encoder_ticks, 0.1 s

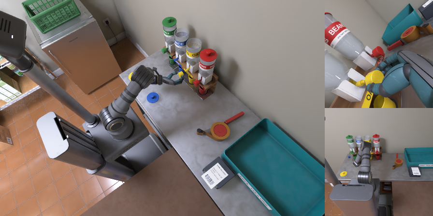R joints 4 52 35 118 52 -98 69, 535 62 164, 100 0 0, 0 -99 -15, 25, tips 12 19 104, 17 57 105, 3 57 105. Torso joints 586. Base. Camera 133 -492 1082, 17 42 -89, 81 -58 -12
2092,2642,2451,3392,2640,930,2831,25,12,19,104,17,57,105,3,57,105,586,0,0,2048

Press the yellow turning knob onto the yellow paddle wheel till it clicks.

2091,2642,2451,3392,2640,929,2831,10,16,51,92,17,35,98,4,48,102,586,0,0,2048
